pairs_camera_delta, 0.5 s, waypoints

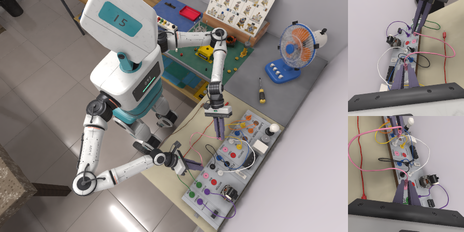R 133 263 961, 80 31 51, 32 50 -80, 12. L 245 109 975, 17 94 30, -78 -6 63, 12. Base. Camera 1096, -6 -40 -91

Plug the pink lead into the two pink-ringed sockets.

R: position x=+22 y=+32 z=+0 rotation rx=+23.7 ry=+12.8 rz=+9.0 grip=-12 | L: position x=+37 y=+40 z=+23 rotation rx=-11.6 ry=-25.5 rz=-3.5 grip=-12 | base forward=+0 left=+0 turn_left=+0.0
